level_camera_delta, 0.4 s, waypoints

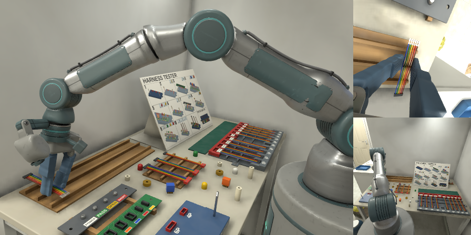R -294 422 615, -11 98 -19, -49 -22 -84, 21. Base. Camera 466, 3 31 95, 100 -8 0

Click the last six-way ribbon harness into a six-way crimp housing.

R578471562502542502490
